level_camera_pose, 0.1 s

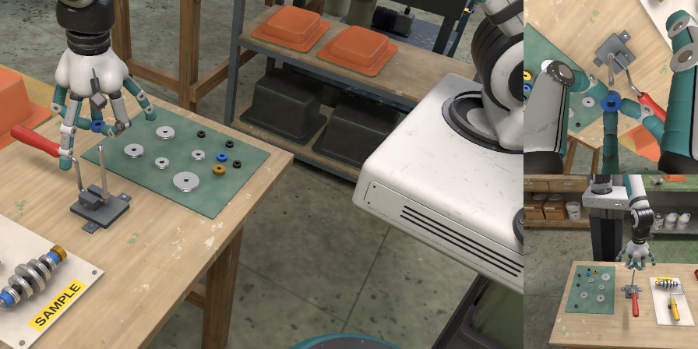R -209 517 678, 0 100 0, -82 0 57, 19, tips 0 -18 132, 89 -29 145, 11 14 132, -10 14 132, -89 -29 145. Base. Camera 709, 8 65 76, 99 -12 0
R448629420500600500418500557019t500500500i500500500m500500500r500500500l500500500 B500500500

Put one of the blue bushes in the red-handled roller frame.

R448633420500600500418500557004t500504497m498497497r501498498l499500499
